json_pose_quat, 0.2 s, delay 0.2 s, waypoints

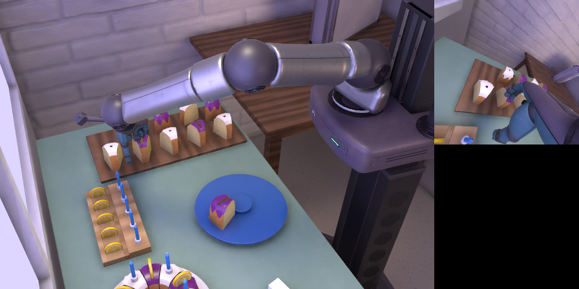R 619 -190 115, -1 0 -100, -27 -96 0, 75, tips 15 2 125, 24 92 126, 6 91 125, -10 40 66, -21 39 59. Base. Camera 658 795 945, -21 -73 -65, -96 29 0
{"arm": {"position": [0.619, -0.190, 0.115], "rotation": [0.001, -0.991, 0.135, 0.006], "gripper": 0.075, "thumb": [0.015, 0.002, 0.125], "index": [0.024, 0.092, 0.126], "middle": [0.006, 0.091, 0.125], "ring": [-0.010, 0.040, 0.066], "little": [-0.021, 0.039, 0.059]}, "base": [0.000, 0.000, 0.000]}

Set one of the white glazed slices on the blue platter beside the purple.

{"arm": {"position": [0.670, -0.252, 0.102], "rotation": [-0.001, -1.000, 0.002, 0.002], "index": [0.024, 0.092, 0.125]}}
